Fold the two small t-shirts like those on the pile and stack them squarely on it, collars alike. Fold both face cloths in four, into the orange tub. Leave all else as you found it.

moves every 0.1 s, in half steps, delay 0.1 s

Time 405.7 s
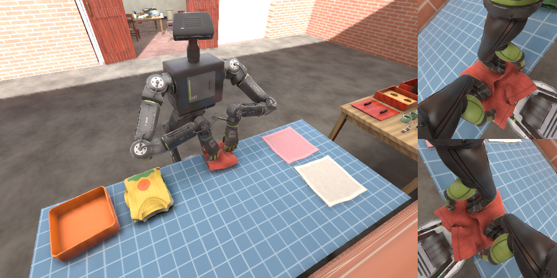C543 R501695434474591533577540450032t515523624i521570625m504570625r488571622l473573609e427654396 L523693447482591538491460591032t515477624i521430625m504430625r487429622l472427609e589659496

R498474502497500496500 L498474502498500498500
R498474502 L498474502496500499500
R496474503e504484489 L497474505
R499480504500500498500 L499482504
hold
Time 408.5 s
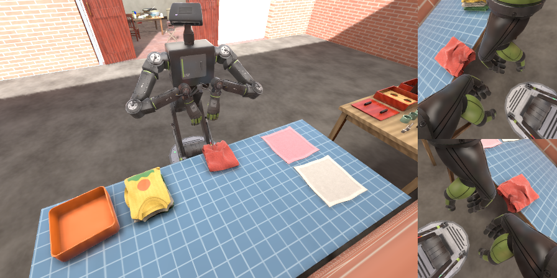C543 R477687499483592536566538435032t515523624i521570625m504570625r488571622l473573609e398651473 L501686507490592538510463592032t515477624i521430625m504430625r487429622l472427609e576658539

hold
hold
R504510485495502493500t500491500i500510500m500510500r500510500l500509500 L510510488492496503500t500510500i500490500m500490500r500491500l501493500
R509522468489506486500t500489500i500511500m500512500r500512500 L522522472483492505500t500511500i500488500m500488500r500489500l500489500
R510528462487508482500l500508500 L527526465479490506500
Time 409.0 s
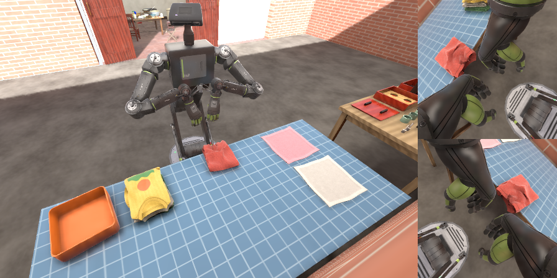C543 R478689496487593534566534433042t515519625i521576625m504575625r487576622l473578610e395652474 L502687505488593534509467594042t515482624i521425625m504424625r487424622l473423609e578658543

R510526460487508480500l500504500 L525526465479488508500
R508526462486510478500 L523526468477488508500i500499500
R509526466484510476500 L522526472473490507500
R506524475482508477500 L519526479470490505500
R503524481480508477500 L514524486470490505500
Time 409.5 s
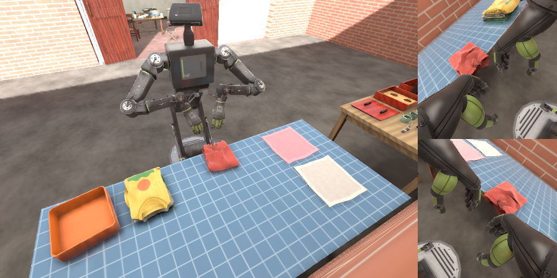C543 R481696486508597522565511425055t515512624i521581625m504582625r487582622l472584610e385655481 L509694495480597511500489599055t515488624i521418625m504418625r487418622l472416609e583659556

R502522486480510475500 L509522490469490507500
R502522488478510475500 L507522491468490505500
R500522490478508475500 L505520493466490506500
R501522492477508473500 L505520493466490504500
R501520492475508474500 L503520493464492504500
